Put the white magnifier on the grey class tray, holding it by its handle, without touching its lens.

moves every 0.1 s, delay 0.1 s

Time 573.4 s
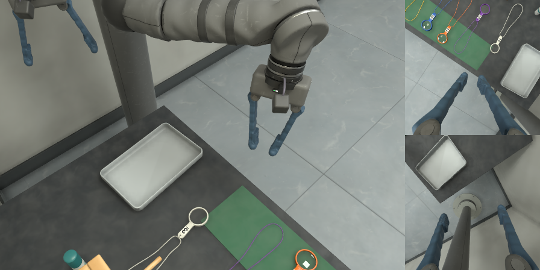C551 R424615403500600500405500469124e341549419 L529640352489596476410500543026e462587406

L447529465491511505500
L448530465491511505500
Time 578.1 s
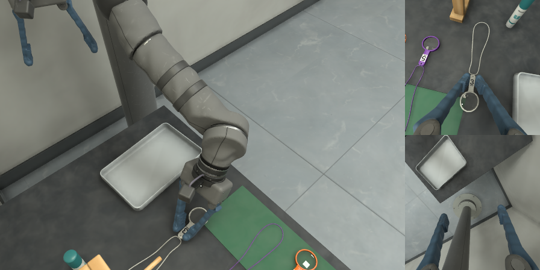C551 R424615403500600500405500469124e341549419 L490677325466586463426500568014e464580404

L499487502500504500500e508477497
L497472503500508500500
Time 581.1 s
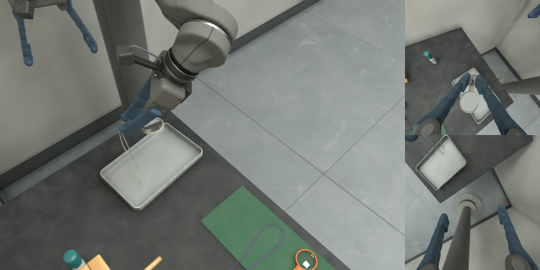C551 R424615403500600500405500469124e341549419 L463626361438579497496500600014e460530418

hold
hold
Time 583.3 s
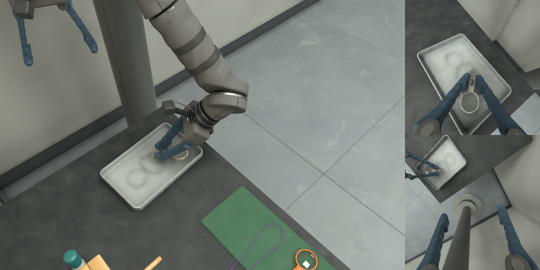C551 R424615403500600500405500469124e341549419 L473675378436576497496501600014e471558404

hold
hold
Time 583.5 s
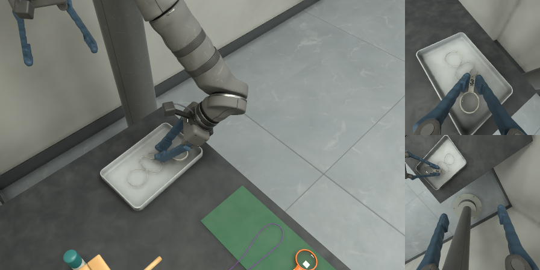C551 R424615403500600500405500469124e341549419 L473675378436577497496501600014e471558404

L500500500500500500515
hold
hold
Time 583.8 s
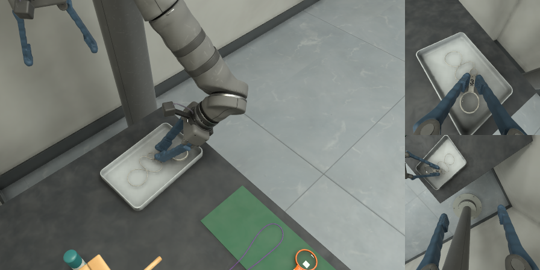C551 R424615403500600500405500469124e341549419 L473675378436577497496501600017e471558404

hold
L500499501500500500503
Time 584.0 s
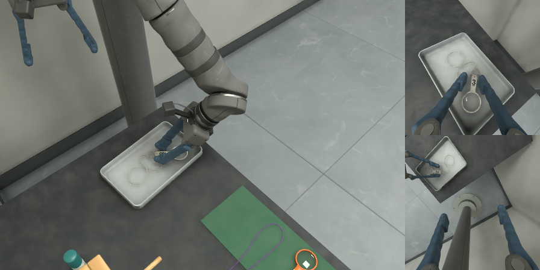C551 R424615403500600500405500469124e341549419 L473675378436577497496501600028e471558404

L503491501e495498502
L507480501500500500515e491493503
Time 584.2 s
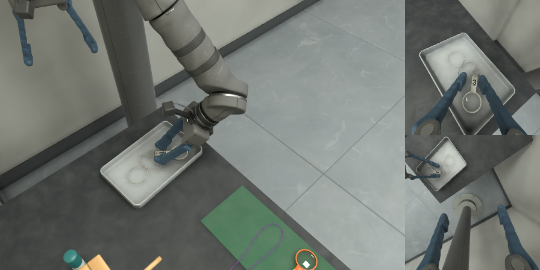C551 R424615403500600500405500469124e341549419 L473674378436577497496501600031e471558404

L514463500e495480506
L519450500500500500518
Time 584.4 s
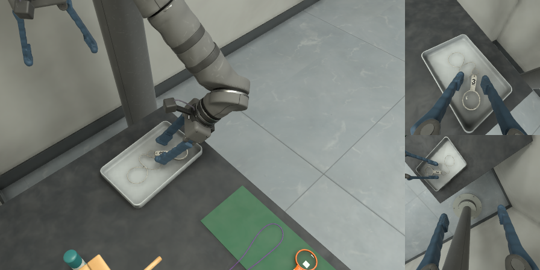C551 R423615403500600500405500469124e341549419 L475669378436577497496501600046e469556405

L521442500
L521442501501500501509
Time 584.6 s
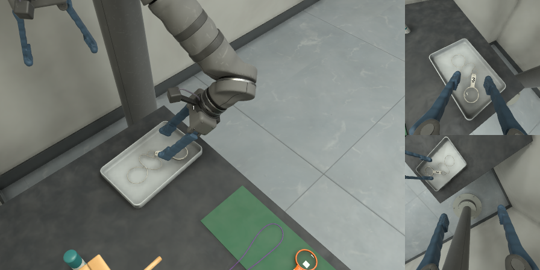C551 R424615403500600500405500469124e341549419 L479660378436577496496501600063e470548406

L517452501
L514464501
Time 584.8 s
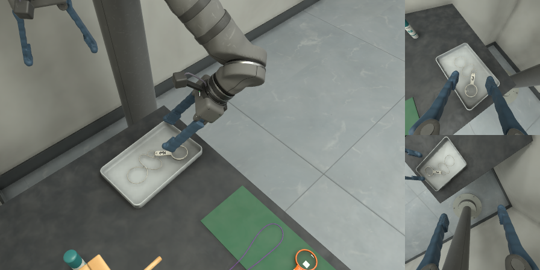C551 R424615403500600500405500469124e341549419 L482650378436577497495501600070e471542408

L507480501
L503491500500501500500
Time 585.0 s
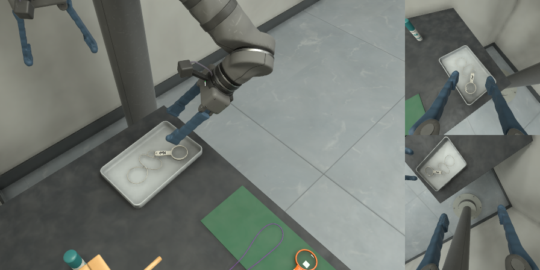C551 R424615403500600500405500469124e341549419 L484646379436577497495500600070e472539409

hold
hold
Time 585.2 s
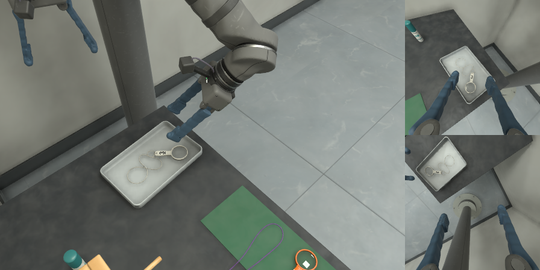C551 R424615403500600500405500469124e341549419 L484645379436577497496500600070e472538410

L500500500
hold
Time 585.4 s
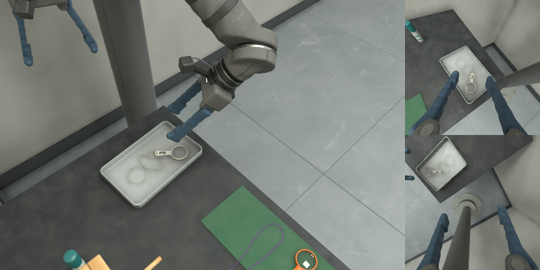C551 R424615403500600500405500469124e341549419 L484645379436577497496500600070e472538410

hold
hold
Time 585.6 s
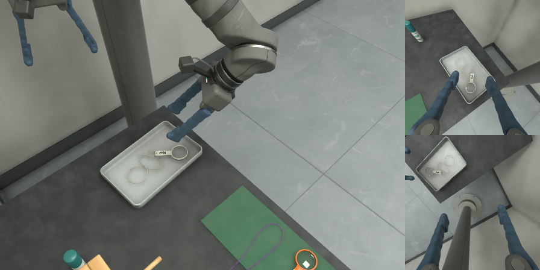C551 R424615403500600500405500469124e341549419 L484645379436577497496500600070e472538410

hold
hold
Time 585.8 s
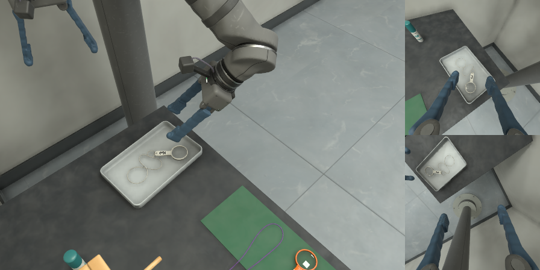C551 R424615403500600500405500469124e341549419 L484645379436577497496500600070e472538410

hold
hold
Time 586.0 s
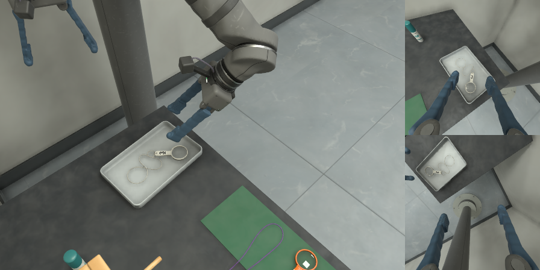C551 R424615403500600500405500469124e341549419 L484645379436577497496500600070e472538410

done
